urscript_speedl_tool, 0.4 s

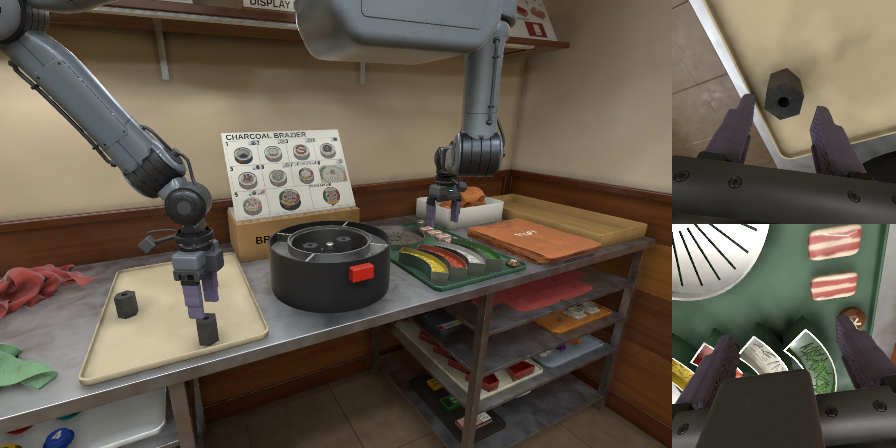R 355 346 1118, 0 100 0, 90 0 44, 94. L -270 359 616, 0 100 0, 11 0 99, 54. Base. Camera 448, 0 30 95, 100 1 0

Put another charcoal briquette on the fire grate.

speedl(in_tool([0.000, 0.000, 0.000, 0.00, 0.00, 0.00]), a=5) # right
rq_move(0) # right
speedl(in_tool([-0.001, 0.000, 0.034, 0.00, 0.00, 0.00]), a=5) # left
rq_move(110) # left
set_base([0.000, 0.000, 0.000])
